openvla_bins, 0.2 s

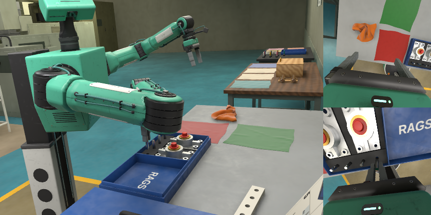R -61 123 1159, 7 96 26, -44 26 -86, 11. L 185 -239 1507, 30 94 16, -40 28 -87, 110. Base. Camera 526, -7 -96 -27

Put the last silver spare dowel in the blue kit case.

129 136 130 128 128 128 0 128 128 128 128 128 128 255 128 128 128
